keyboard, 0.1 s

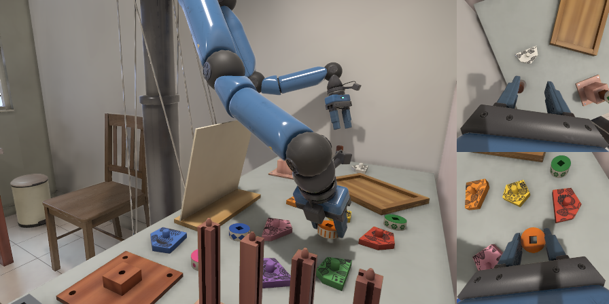R 220 308 573, 37 82 43, 75 0 -66, 46. L 456 180 1152, 16 94 -31, -89 0 -45, 52. Base. Camera 346, 0 24 97, 100 0 0

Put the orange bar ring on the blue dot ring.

R> d9 r18 w4 q2 x10
